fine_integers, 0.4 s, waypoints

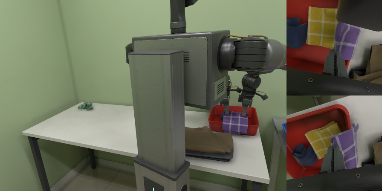R 530 -152 131, 10 14 -98, -96 -25 -14, 3. L 505 -60 129, 17 -11 -98, -96 -26 -14, 3. Base. Camera -681 -436 636, 71 64 -30, 65 -76 -8
52964,-15162,13064,-23574,18000,34,265,50508,-6016,12934,-24608,18986,-3226,325,0,0,0

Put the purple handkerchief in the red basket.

57716,-13916,6581,-23623,18046,151,0,55195,-4772,6504,-24711,19048,-3144,580,23,0,-3
